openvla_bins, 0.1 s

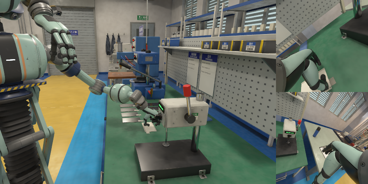R -243 -106 553, -1 96 27, 81 17 -57, 96, tips 15 -12 123, 21 106 124, 4 106 125, -13 107 122. L 89 213 1073, -1 96 27, -99 3 -15, 20, tips 17 -22 106, 17 -71 108, 6 -44 75, -10 -40 66. Camera 538, 1 -96 -27

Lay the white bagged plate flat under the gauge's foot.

128 128 128 128 128 128 255 128 128 128 128 128 128 128 128 128 128 128 128 126 130 128 128 128 128 54 128 128 128 128 128 128 128 128 128 128 128 128
